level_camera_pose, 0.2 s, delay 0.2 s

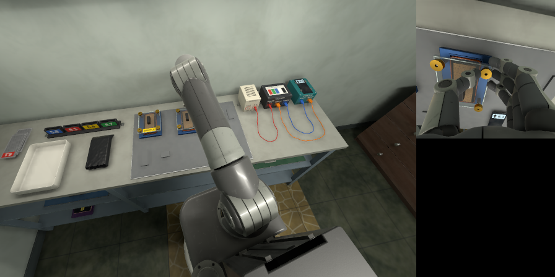R -89 823 768, 0 100 0, 96 0 28, 21, tips 0 -22 176, 30 15 177, 0 22 179, -30 15 177. Camera 894, 0 84 54, 100 0 0
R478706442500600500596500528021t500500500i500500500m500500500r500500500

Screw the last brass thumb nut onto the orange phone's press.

R478706442500600500583500444005t500504499m500493498
